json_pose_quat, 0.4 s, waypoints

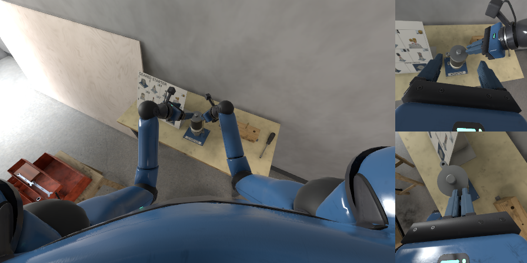R 599 -78 246, 45 36 -82, 63 -78 0, 9. L 557 27 362, 51 -54 -67, -73 -68 0, 80. Base. Camera 99 -5 922, 51 -4 -86, -7 -100 0
{"right": {"position": [0.599, -0.078, 0.246], "rotation": [0.100, -0.900, -0.316, -0.284], "gripper": 0.009}, "left": {"position": [0.557, 0.027, 0.362], "rotation": [0.159, 0.839, -0.363, 0.372], "gripper": 0.080}, "base": [0.000, 0.000, 0.000]}

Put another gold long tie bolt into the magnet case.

{"right": {"position": [0.598, -0.078, 0.246], "rotation": [0.100, -0.900, -0.317, -0.284], "gripper": 0.022}, "left": {"position": [0.556, 0.027, 0.363]}}
